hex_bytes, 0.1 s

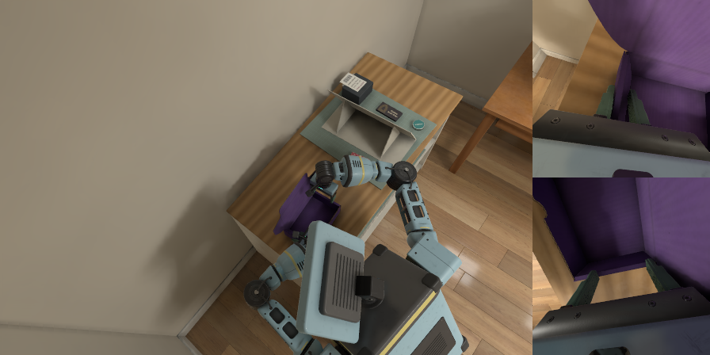R 24 1479 612, -5 100 -6, -81 0 59, 83. L -104 1518 434, -52 76 39, 59 -2 81, 24. Base. Camera 1562, -14 89 43, 99 16 0

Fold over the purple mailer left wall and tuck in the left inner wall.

8008008008008008003D98047EF7FF8117FC807DEB800800800
